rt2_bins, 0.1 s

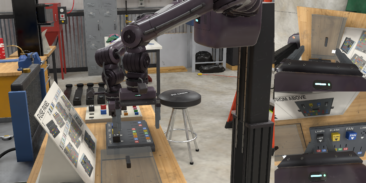R 516 76 68, 0 0 -100, -12 -99 0, 38. L 476 315 163, 0 0 -100, 99 -12 0, 110. Base. Camera 696 1354 565, -20 -94 -26, -98 22 -3

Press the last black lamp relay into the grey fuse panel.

0 128 128 128 128 128 128 255 128 128 128 128 128 128 0 128 128 128
